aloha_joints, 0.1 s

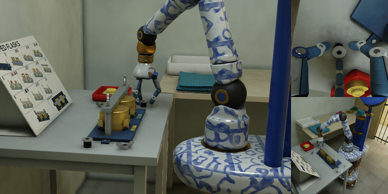R joints 30 11 -12 116 5 51 -44, 353 -252 28, 4 0 -100, 100 -3 4, 47, tips 0 -31 147, 27 16 147, -27 16 147. Torso joints 361. Base. Camera 222 1305 420, 8 -97 -24, -100 -8 2
[0.530, 0.193, -0.216, 2.031, 0.083, 0.894, -0.761, 0.33, 0.000, -0.031, 0.147, 0.027, 0.016, 0.147, -0.027, 0.016, 0.147, 0.361, 0.000, 0.000, 0.000]

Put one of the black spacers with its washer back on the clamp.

[0.532, 0.210, -0.214, 2.051, 0.090, 0.855, -0.767, 0.29, 0.000, -0.027, 0.146, 0.024, 0.013, 0.146, -0.023, 0.013, 0.146, 0.361, 0.000, 0.000, 0.000]
